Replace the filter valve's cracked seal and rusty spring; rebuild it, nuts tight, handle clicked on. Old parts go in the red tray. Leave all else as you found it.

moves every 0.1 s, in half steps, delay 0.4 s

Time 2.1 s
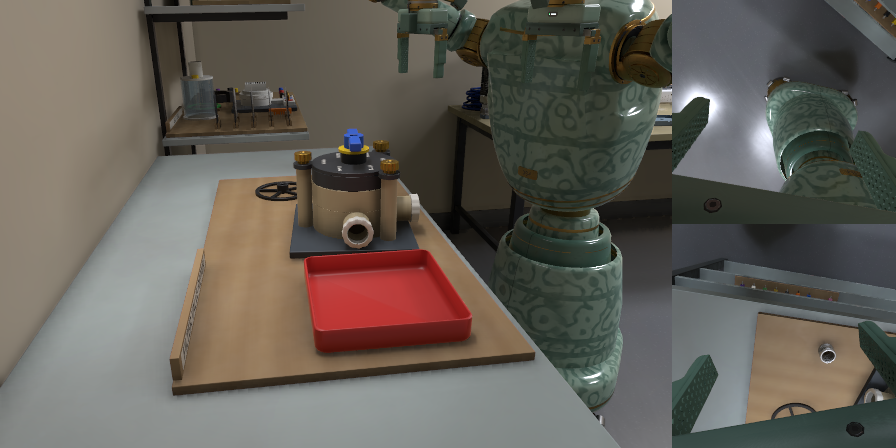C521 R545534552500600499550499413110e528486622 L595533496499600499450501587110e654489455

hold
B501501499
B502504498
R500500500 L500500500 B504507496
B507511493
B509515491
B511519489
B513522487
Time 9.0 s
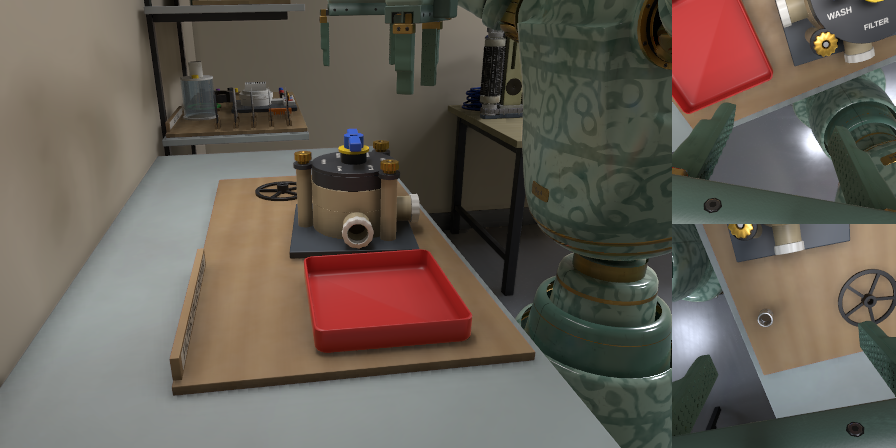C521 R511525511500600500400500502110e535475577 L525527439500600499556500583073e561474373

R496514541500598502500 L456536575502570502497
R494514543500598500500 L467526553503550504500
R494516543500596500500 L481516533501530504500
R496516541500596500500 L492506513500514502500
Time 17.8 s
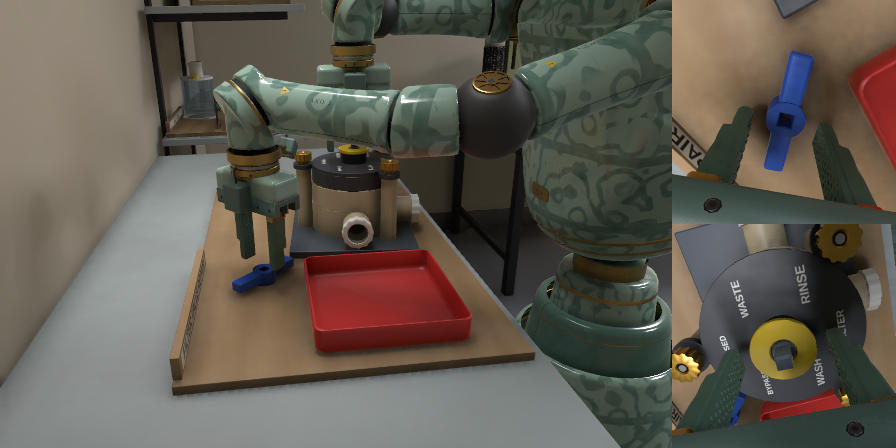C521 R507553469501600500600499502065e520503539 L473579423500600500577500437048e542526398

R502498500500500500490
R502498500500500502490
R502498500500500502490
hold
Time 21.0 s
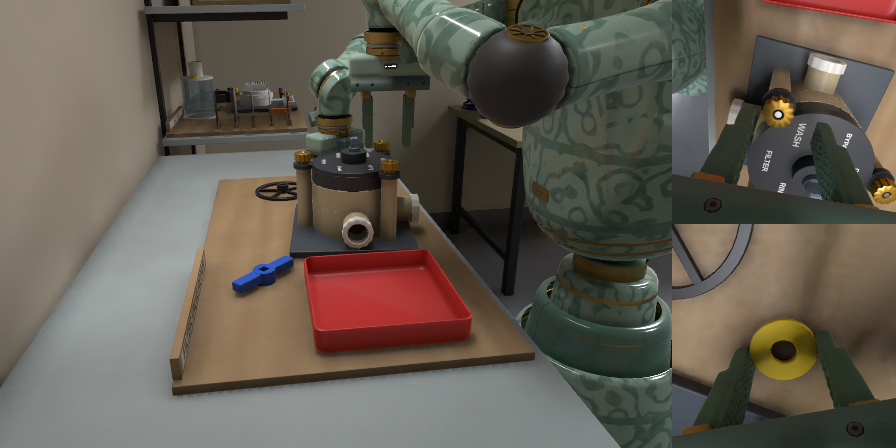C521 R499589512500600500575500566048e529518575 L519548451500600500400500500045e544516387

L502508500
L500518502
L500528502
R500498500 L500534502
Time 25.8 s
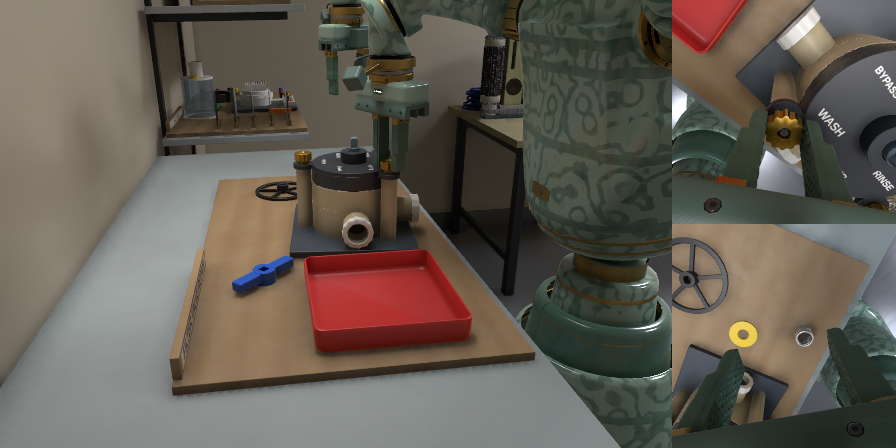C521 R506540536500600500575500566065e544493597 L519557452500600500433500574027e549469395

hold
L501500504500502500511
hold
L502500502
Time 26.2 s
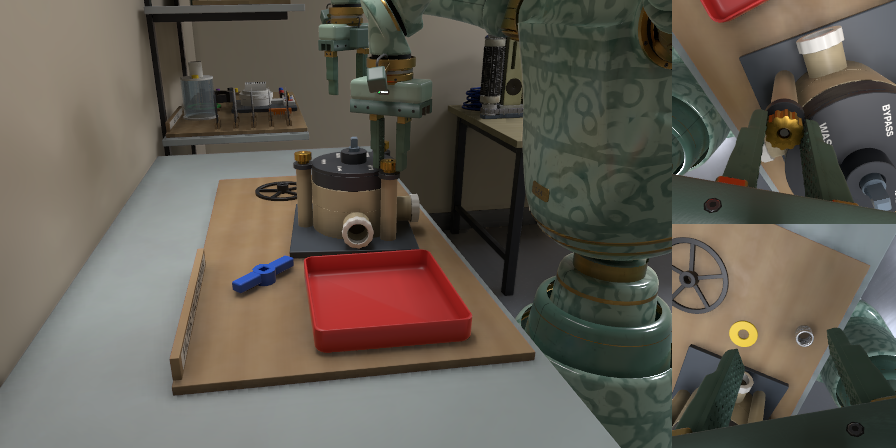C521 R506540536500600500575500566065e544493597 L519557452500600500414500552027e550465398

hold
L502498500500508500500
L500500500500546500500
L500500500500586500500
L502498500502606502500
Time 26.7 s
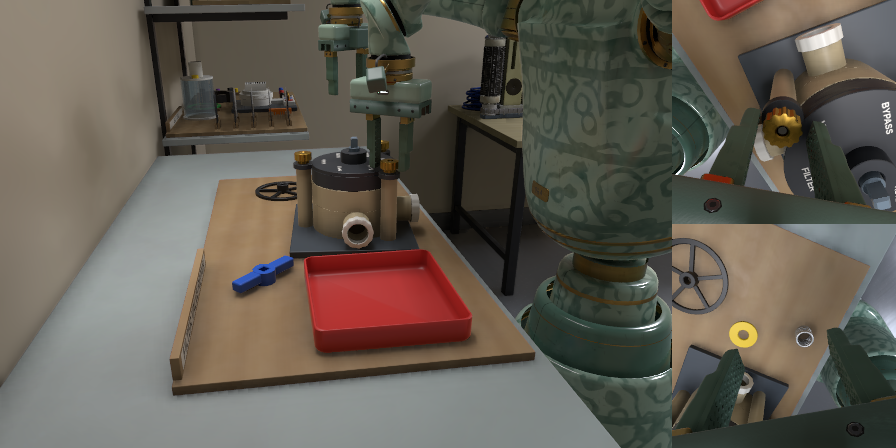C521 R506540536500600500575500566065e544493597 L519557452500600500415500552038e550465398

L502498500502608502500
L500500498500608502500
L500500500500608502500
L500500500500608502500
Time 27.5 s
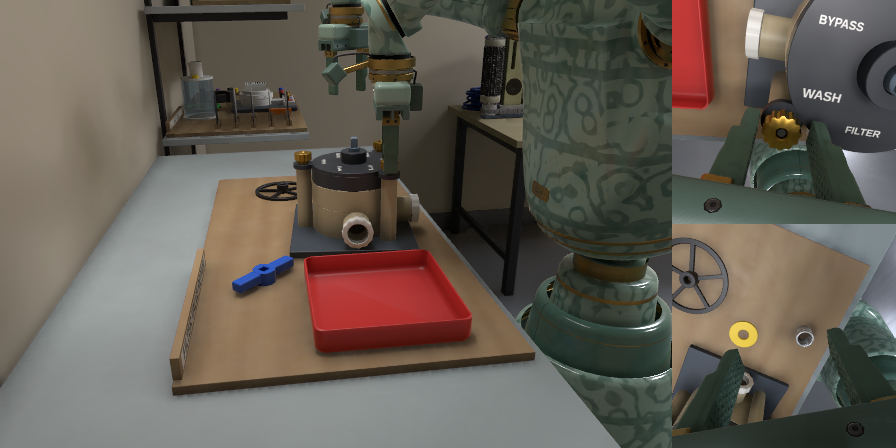C521 R506540536500600500575500566065e544493597 L519557452500600500514500599038e547478390

L502500500500608502500
L502500500500608502500
L502500500500608502500
L500500500500608502500
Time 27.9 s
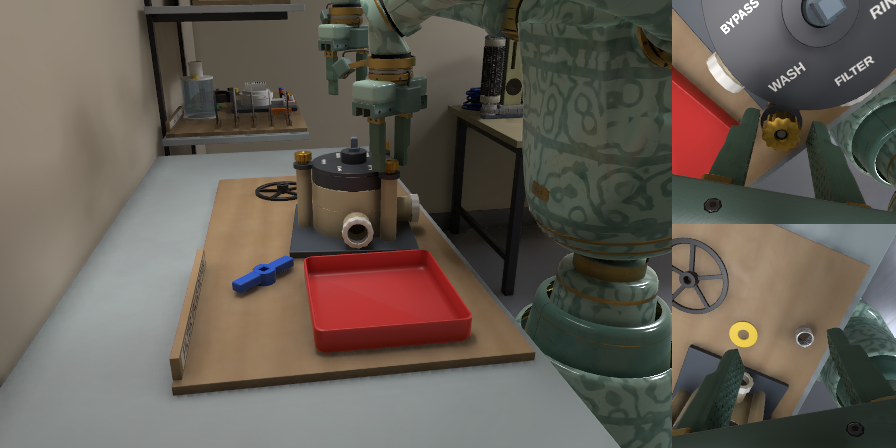C521 R506540536500600500575500566065e544493597 L519557452500600500587500549038e546489386

L500498500500610500500
L502498500502610500500
L502500500502608502500
L502500500500608502500
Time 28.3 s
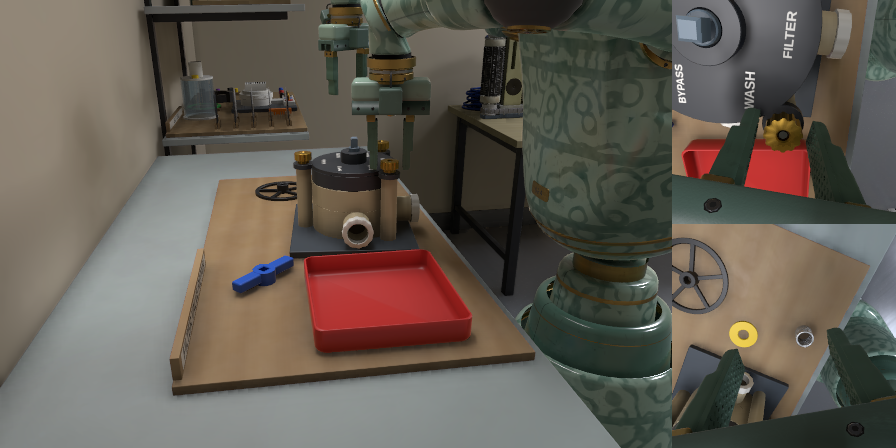C521 R506540536500600500575500566065e544493597 L520557452500600500598500479038e545495385

L500500500500608502500
L500500502502608502500
L502500500502608502500
L502498500500608502500e501542506
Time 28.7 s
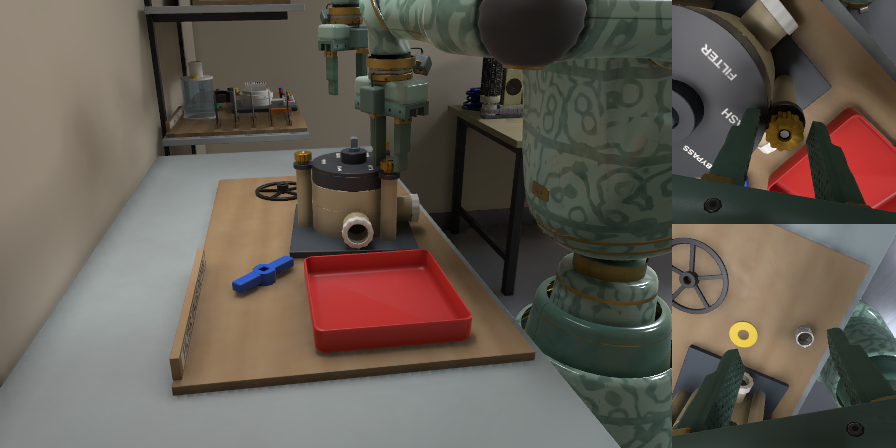C521 R506540536500600500575500566065e544493597 L519557452500600500551500414038e545503384

L500498500500608502500
L500500500500608502500
L502500500502608502500
L502500500502608502500
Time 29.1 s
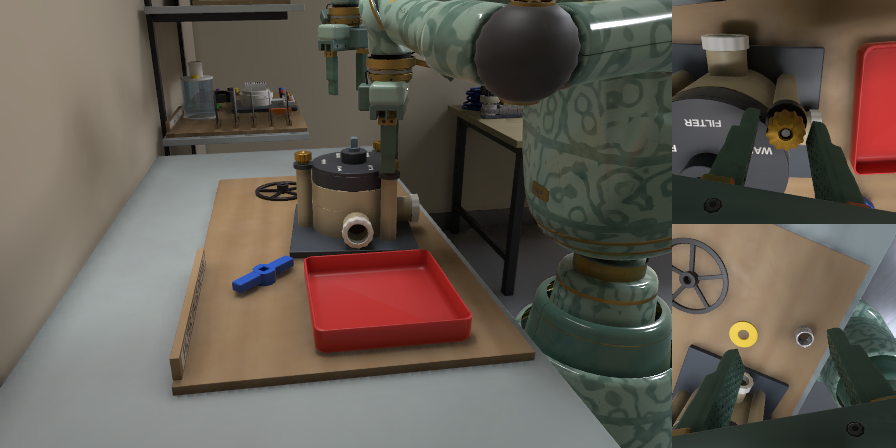C521 R506540536500600500575500566065e544493597 L520557452500600500462500408038e545513385

L502500500500600502500
L502500500500562500500
L500500500500522500500
hold
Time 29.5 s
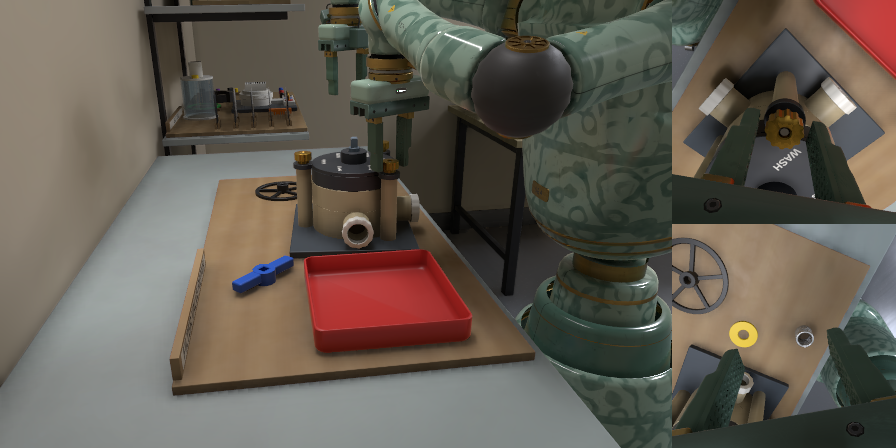C521 R506540536500600500575500566065e544493597 L519557452500600501406500465038e545521387

hold
L502498500500498500462
hold
hold
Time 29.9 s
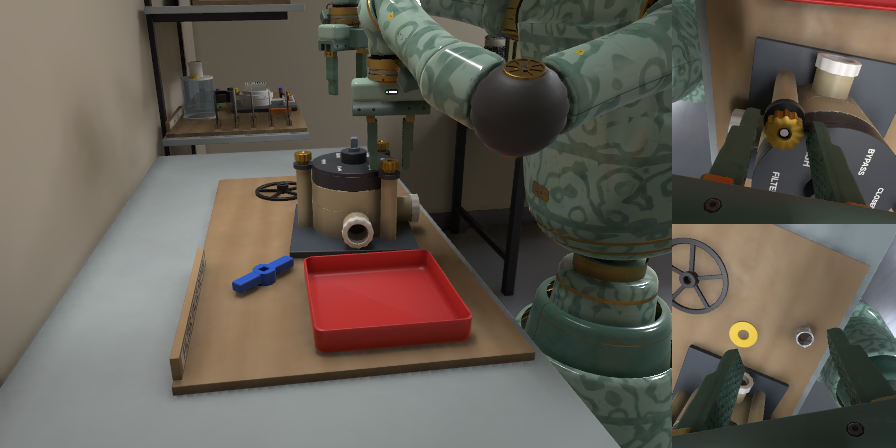C521 R506540536500600500575500566065e544493597 L519557452500600500400500503038e545524388

hold
L500498500500492500500e498504502
L500498500498454500500e498490498
L502498500498414498500
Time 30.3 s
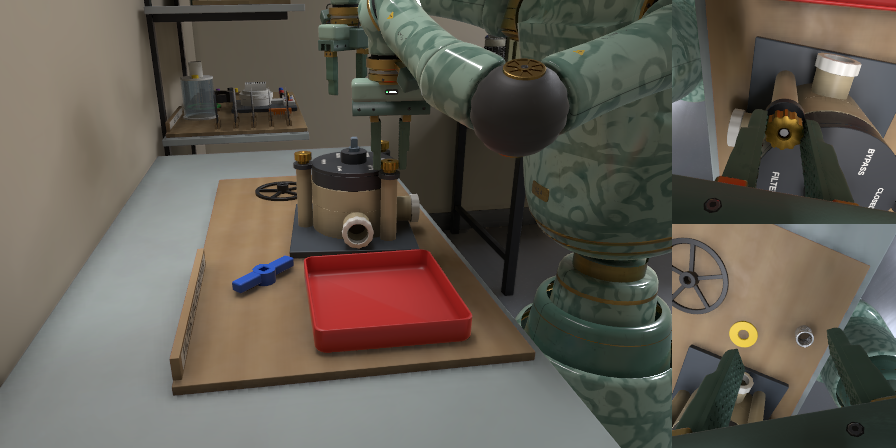C521 R506540536500600500575500566065e544493597 L519557452500600500400500503027e545524388

L502498500498396498500
L502498500498392498500
L502498500499392496500
L502498500499392496500e499464492
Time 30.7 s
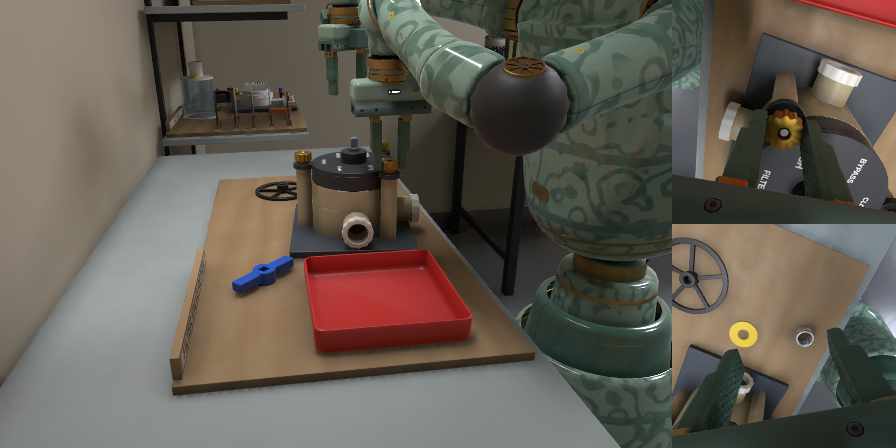C521 R506540536500600500575500566065e544493597 L519557452500600500402500479027e545523388

L502498500499392496500
L502498500500392498500
L502498502500392498500
L502498502500392498500
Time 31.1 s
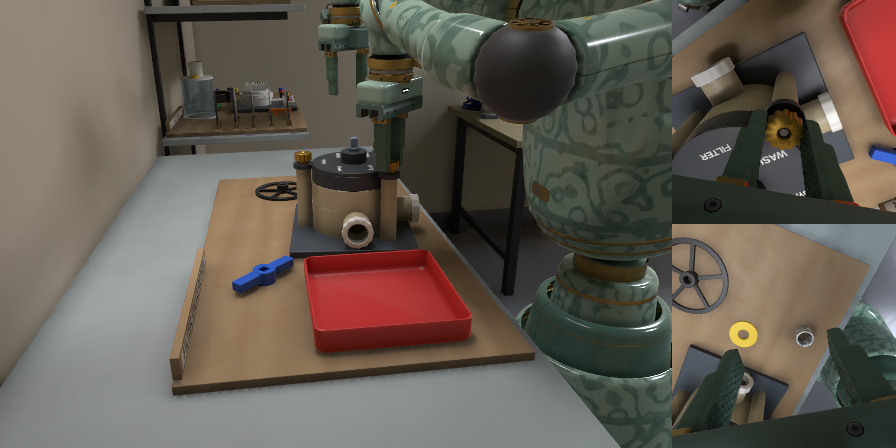C521 R506540536500600500575500566065e544493597 L519557452499600500448500414027e545514385

L502498502499390496500
L502498502499390496500
L502498502498392498500e499468506
L502498502498392498500
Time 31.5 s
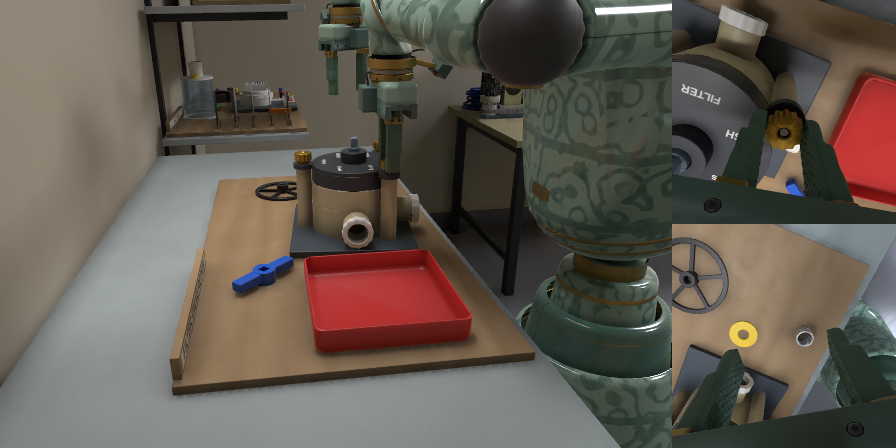C521 R506540536500600500575500566065e544493597 L519557452499600500537501407027e545504384

L502498502499392496500
L502498502499392496500
L502498502499392496500
L500498502499392496500
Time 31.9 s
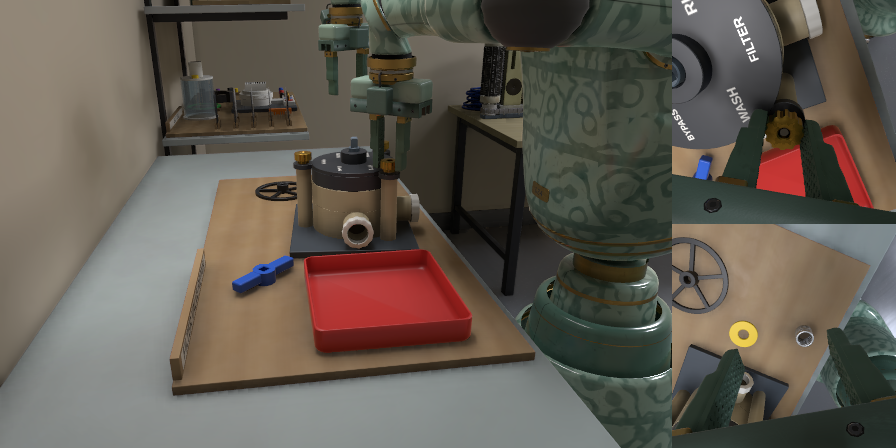C521 R506540536500600500575500566065e544493597 L519557451499600500594501465027e545497384

L500498502499392496500
L500498502499392496500
L500498502499392496500
L500498502500392498500
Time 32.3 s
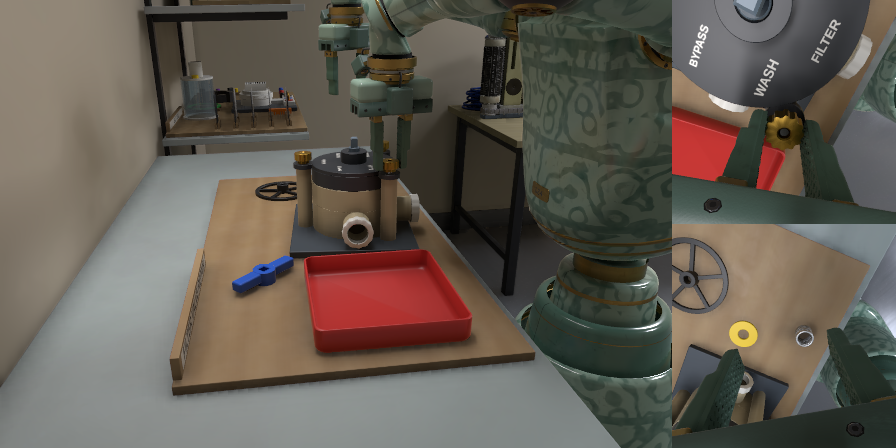C521 R506540536500600500575500566065e544493597 L519557451499600500594501535027e546490385

L500498502500392498500
L500500502500392498500
L500500502500392498500
L500500500498392498500
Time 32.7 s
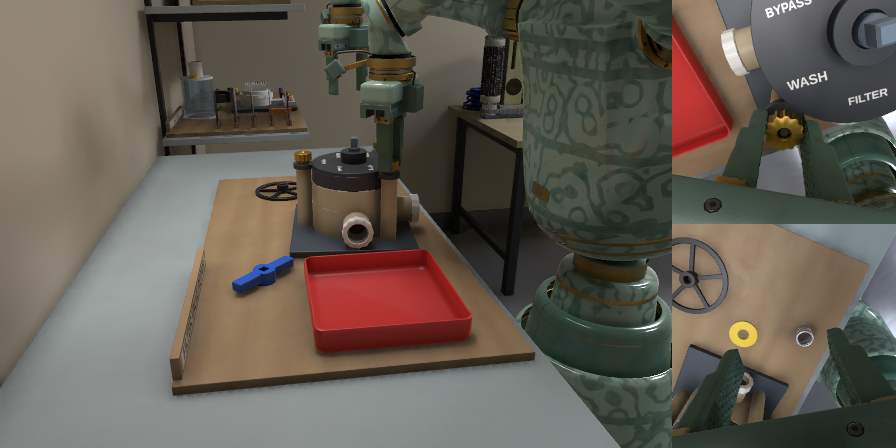C521 R506540536500600500575500566065e544493597 L519557451500600500529500596027e547480389

L500500500498390498500
L500500500498398498500
L500500500500438498500
L500500500500478498500
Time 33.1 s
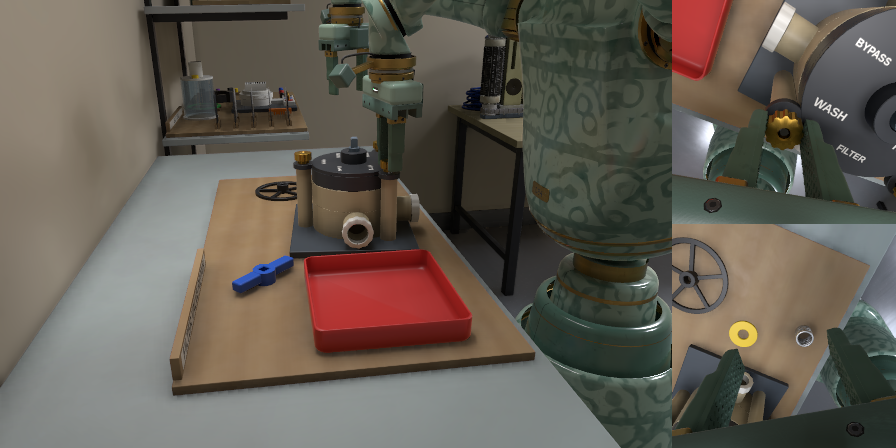C521 R506540536500600500575500566065e544493597 L519556452500600500449500586027e549471393

hold
hold
L500500500498502500511
hold
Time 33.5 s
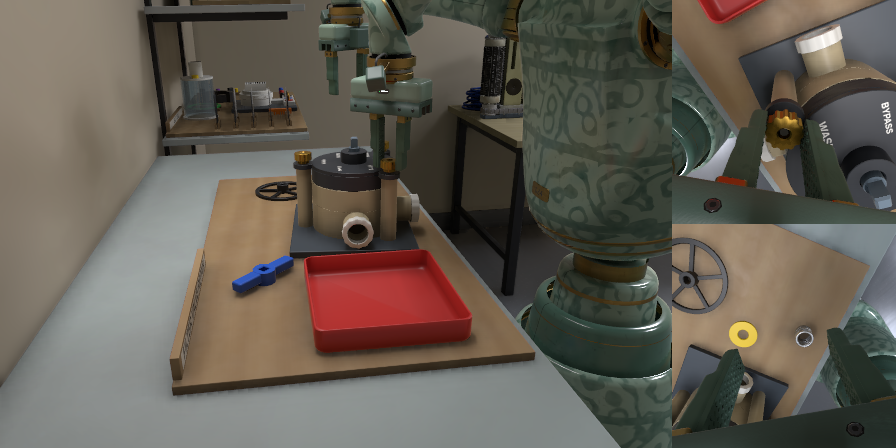C521 R506540536500600500575500566065e544493597 L519556452500600501415500552027e550466397

hold
hold
L502498500500508500500
L502498500502546500500
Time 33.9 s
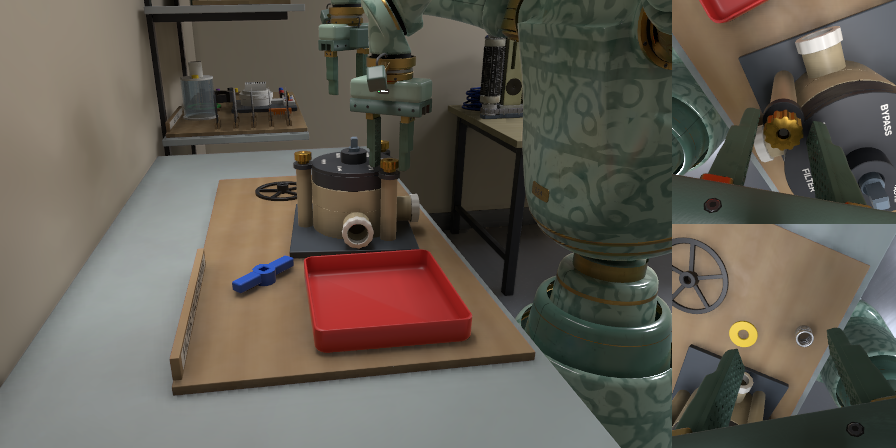C521 R506540536500600500575500566065e544493597 L519557452500600500415500552038e550466397

L502500500502586500500
L500500500500604500500
L500498500500608502500
L502498500502610502500
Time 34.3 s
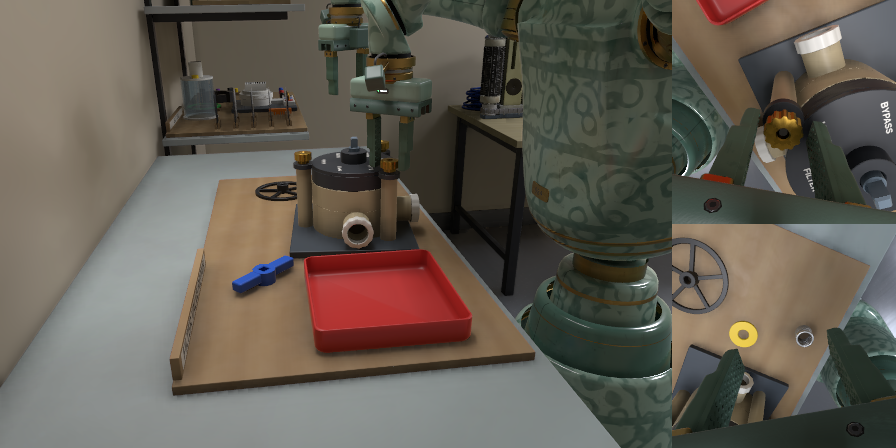C521 R506540536500600500575500566065e544493597 L519556452500600500419500558038e550466397

L502500500502608502500
L500500500500608502500
L500500500500608502500
L502498500500608502500
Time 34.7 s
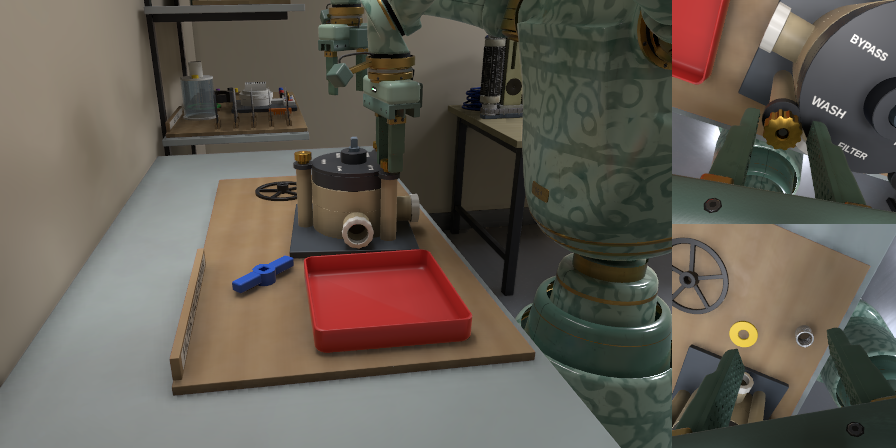C521 R506540536500600500575500566065e544493597 L519556452500600500483500599038e548474392

L502498500500608502500
L500500500500608500500
L500500500500608500500
L502500500502608502500
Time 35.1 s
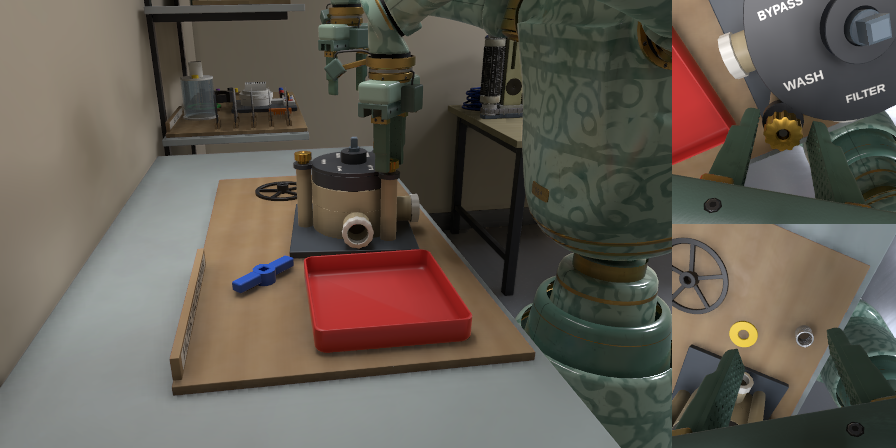C521 R506540536500600500575500566065e544493597 L519557452500600500561500579038e546483387

L502500500502608502500
L502500500500608502500
L500500502500608502500
L500500502500608502500
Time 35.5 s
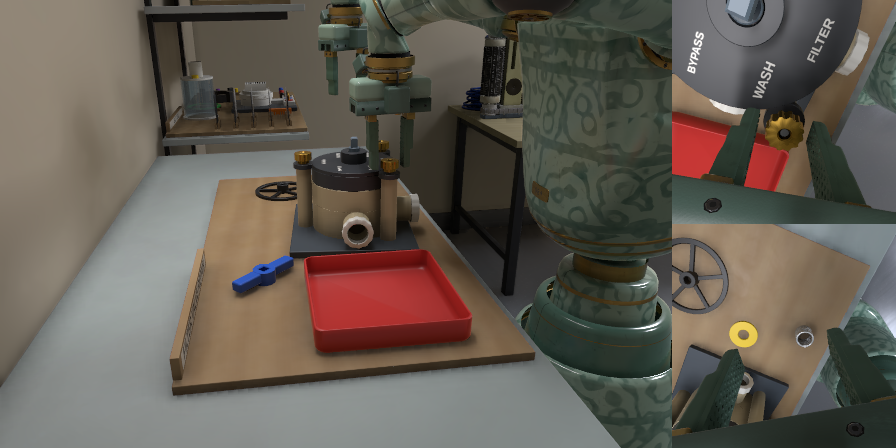C521 R506540536500600500575500566065e544493597 L519556452500600500600500509038e545491385

L502500500500608502500
L502498500502608502500
L502498500502608500500
L502500500500608502500
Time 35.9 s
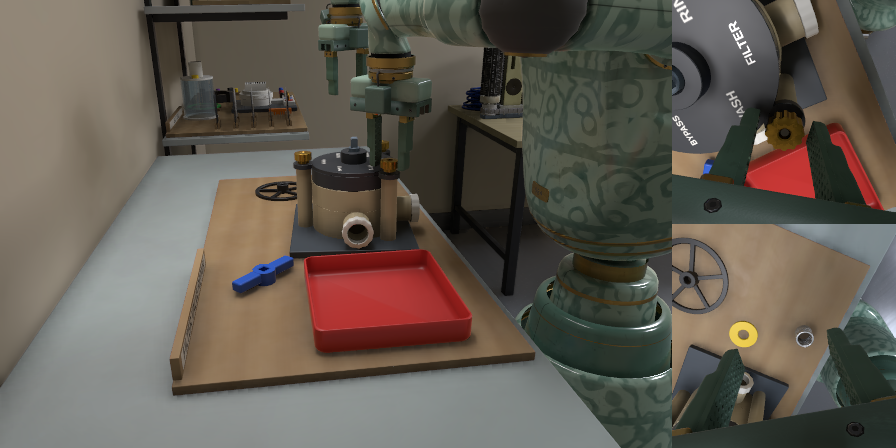C521 R506540536500600500575500566065e544493597 L519557452500600500575500434038e545500384

L500500502500610502500
L500500502500610502500
L502500500502608502500
L502500500502608502500e503542508
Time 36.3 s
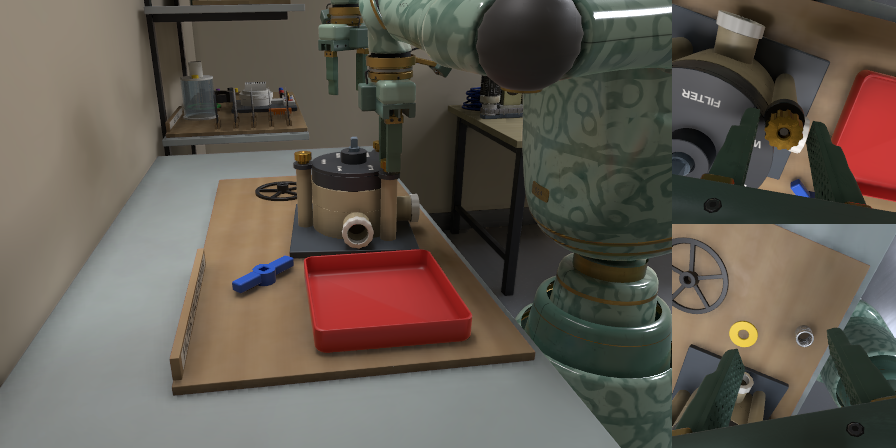C521 R506540536500600500575500566065e544493597 L519556452500600500492500400038e545509384

L502498500500608502500
L500498500500608502500
L500500500500600500500
L500500500500562500500
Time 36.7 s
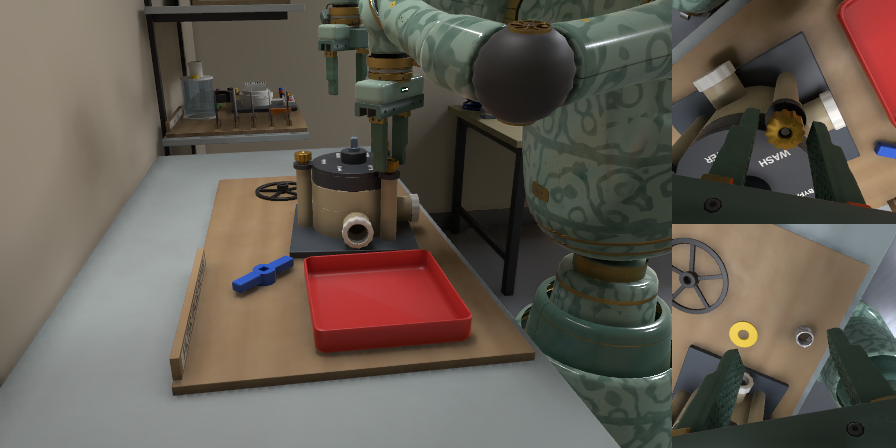C521 R506540536500600500575500566065e544493597 L519556452500600501428500431038e545515385

L502500500
L502500500500502500500
hold
L502498500500500500462
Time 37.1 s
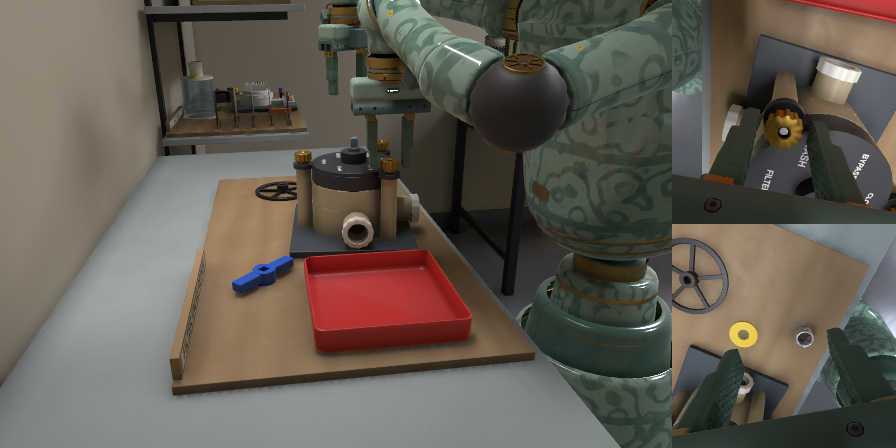C521 R506540536500600500575500566065e544493597 L519556452500600500400500502038e545523388

hold
hold
hold
L500500500500492500500
L500498500500454500500e499492496
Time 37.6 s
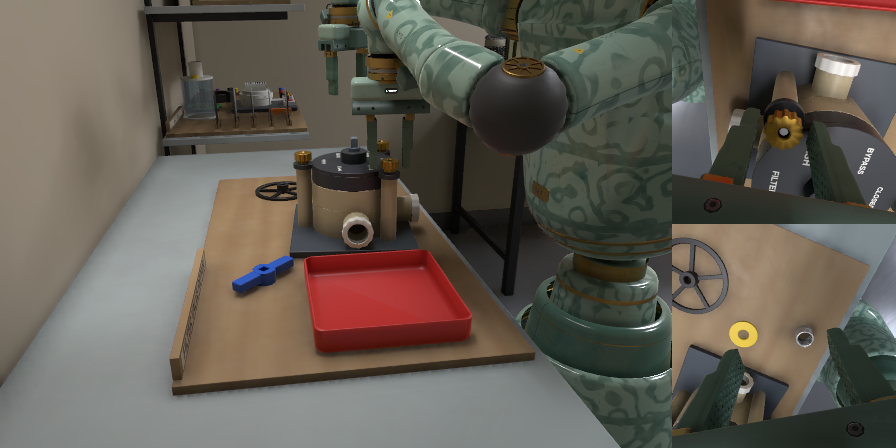C521 R506540536500600500575500566065e544493597 L519556452500600500400500503030e545523388

L500498500500414500500
L502498500498396500500
L502498500498392498500
L502498500498392498500
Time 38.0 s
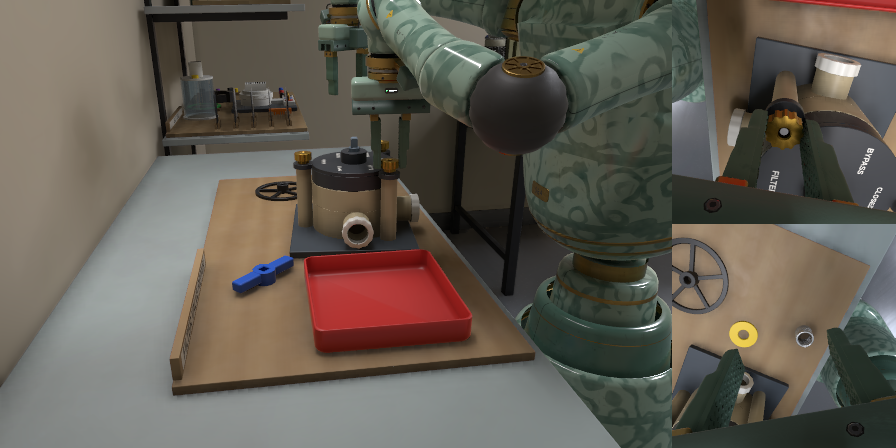C521 R506540536500600500575500566065e544493597 L519556452500600500400500496027e545523388

L502496500498392498500e499464494
L502496500500390498500
L502496500500390498500
L502496502499392496500
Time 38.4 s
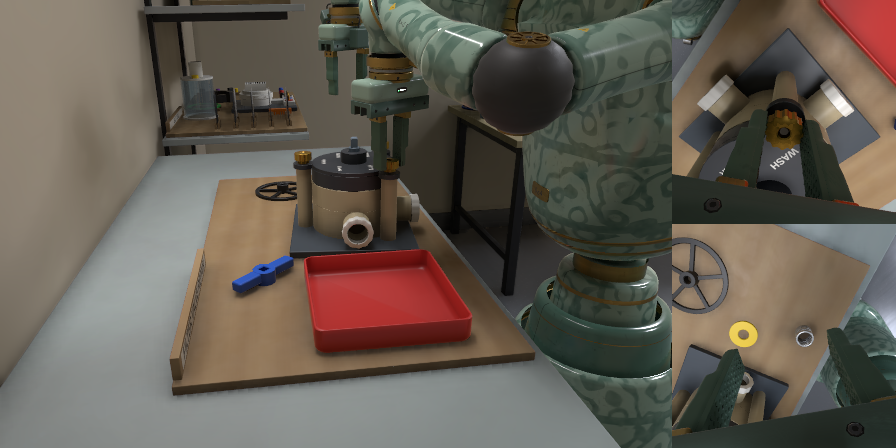C521 R506540536500600500575500566065e544493597 L519556452500600500425500434027e545516385

L502496502499392496500
L502494502500392498500
L502494502498392498500
L502494502498392498500
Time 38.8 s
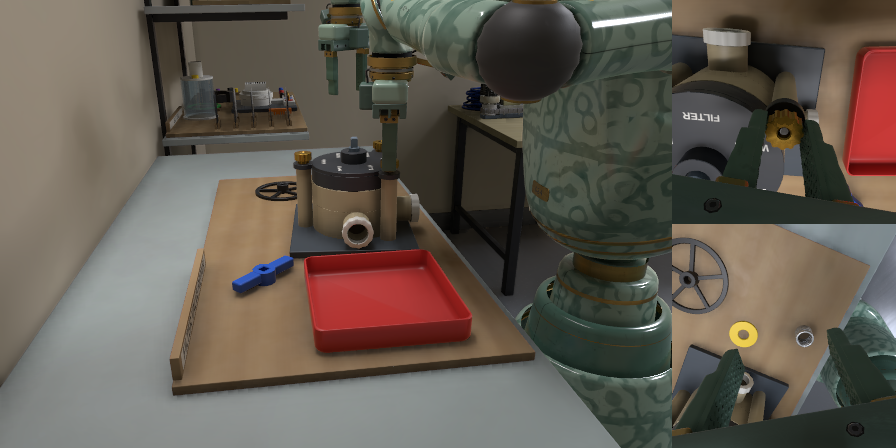C521 R506540536500600500575500566065e544493597 L519556452499600500498500400027e545508384

L502494502500392498500
L502494502500392498500
L502494502499392496500
L502492502499392496500
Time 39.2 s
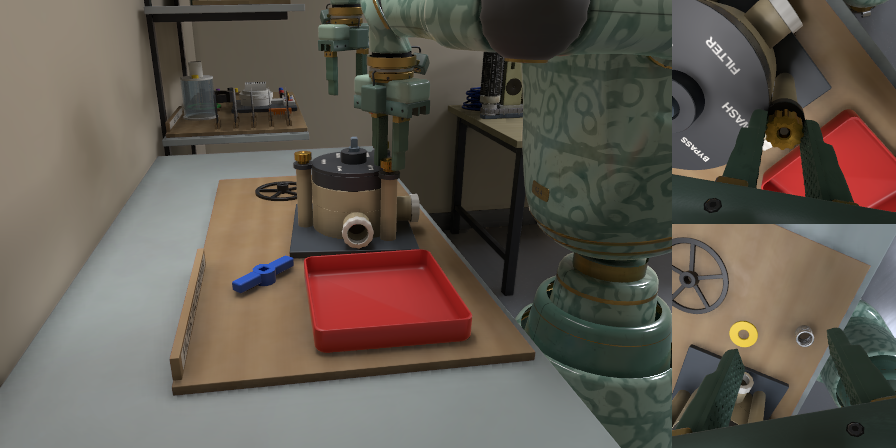C521 R506540536500600500575500566065e544493597 L519556452499600500578501438027e545497384

L500492502499392496500
L500492502499392496500
L500492502500392498500
L500492502500392498500
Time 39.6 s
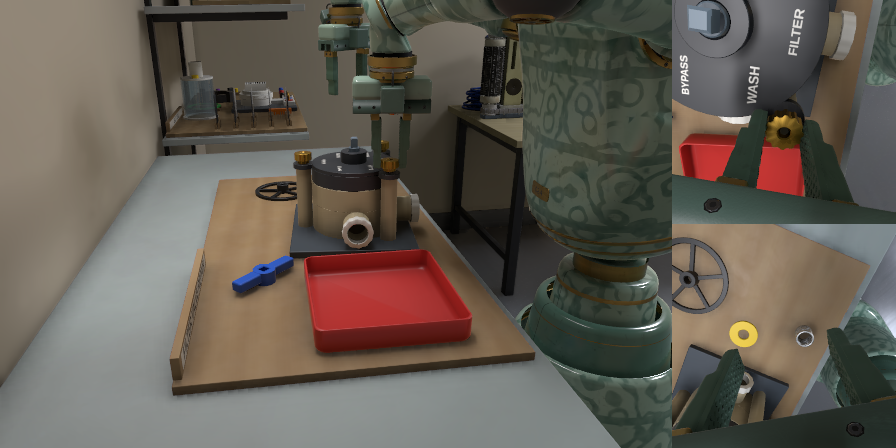C521 R506540536500600500575500566065e544493597 L519556451499600500600501505027e546491385

L500492502500392498500
L500492502500390498500
L500492502500390498500
L500492500498392498500
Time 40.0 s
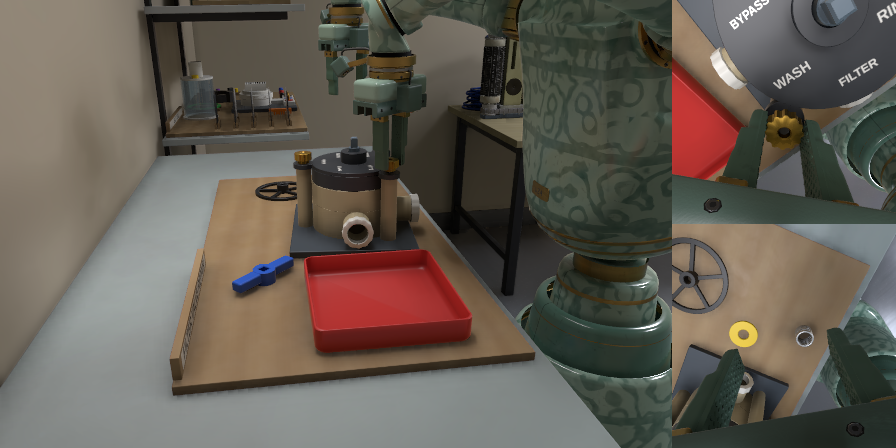C521 R506540536500600500575500566065e544493597 L519556451500600500557500582027e547480388

L500490500498392498500
L500490500498392498500
L500490500498400500500
L500490500498438500500
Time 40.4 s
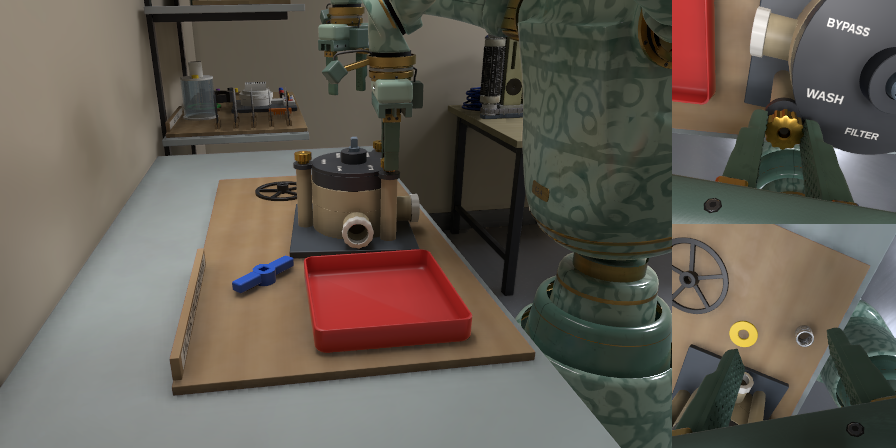C521 R506540536500600500575500566065e544493597 L519556451500600500488500599027e548474391

L500490500500478500500
hold
hold
L500490500498502500511
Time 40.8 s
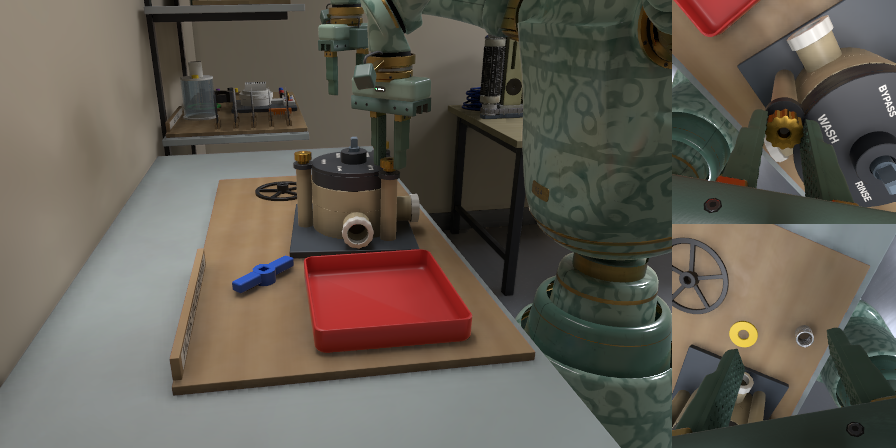C521 R506540536500600500575500566065e544493597 L519556452500600500417500556027e551464398

hold
hold
hold
L502502500502524500500
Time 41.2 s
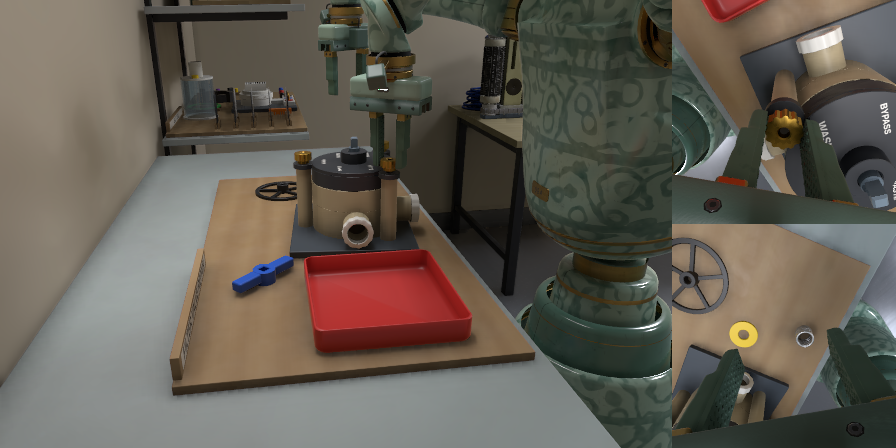C521 R506540536500600500575500566065e544493597 L519556452500600500415500552027e551464398

L502502500502568500500
L502500500500598502500
L502500500500608502500
L502500500500608500500
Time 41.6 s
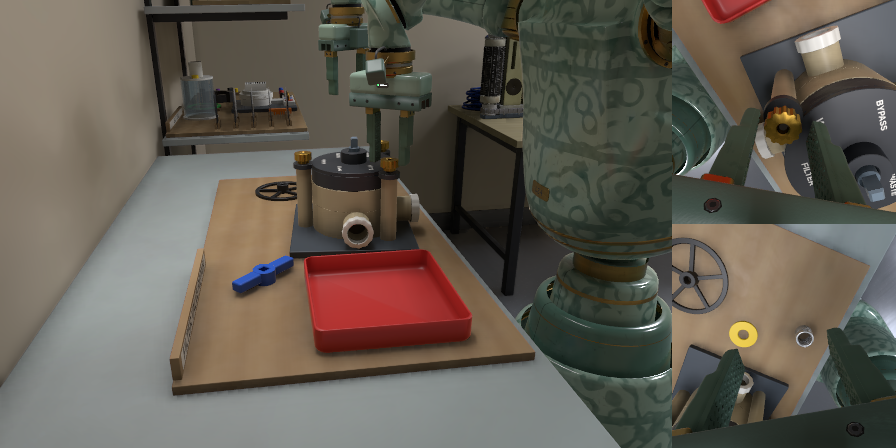C521 R506540536500600500575500566065e544493597 L519555452500600500416500554038e551465397

L502500500500608500500
L500500500502608502500
L500500500502610502500
L502500500500608502500
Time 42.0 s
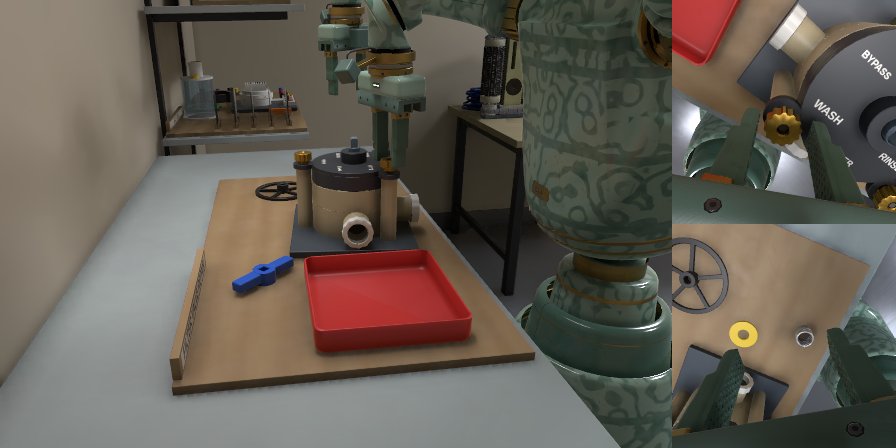C521 R506540536500600500575500566065e544493597 L519555452500600500463500593038e549471393

L502500500500608502500
L502500500502608502500
L500500500502608502500
L500500500500608502500
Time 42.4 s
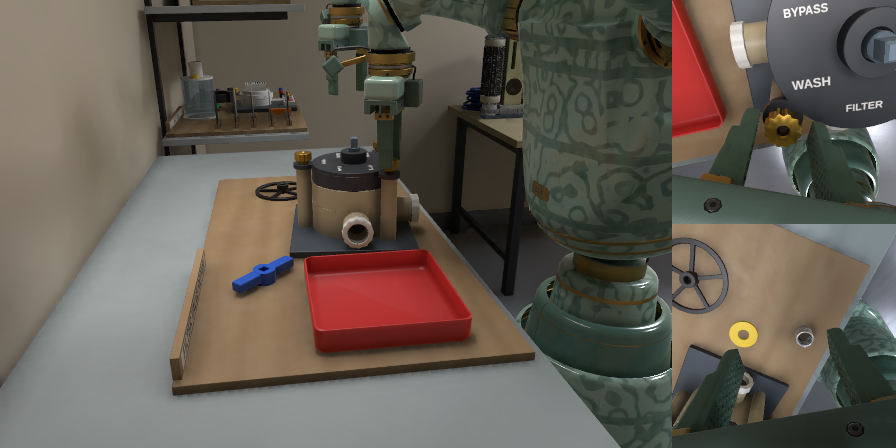C521 R506540536500600500575500566065e544493597 L519555452500600500544500590038e547481388

L502500500500608502500
L502500500500608502500
L502502500500608502500
L502502502500608502500
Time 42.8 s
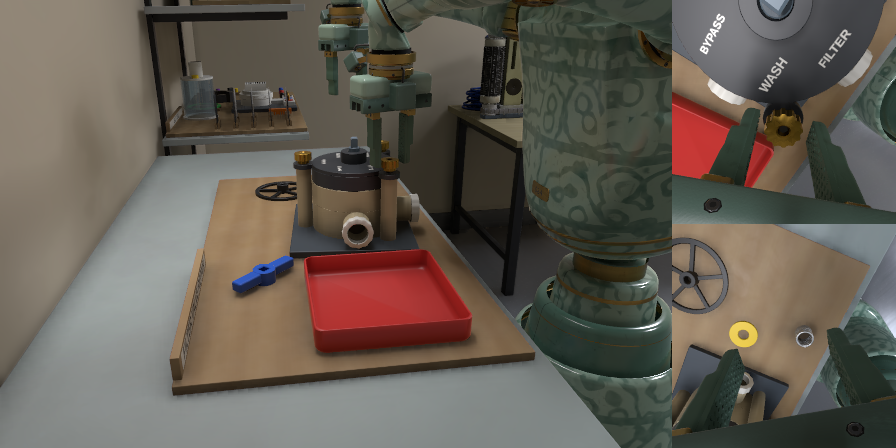C521 R506540536500600500575500566065e544493597 L519555452500600500598500519038e546491385

L500500502500608502500
L500500500500608502500
L502500500500608500500
L502500500500608500500
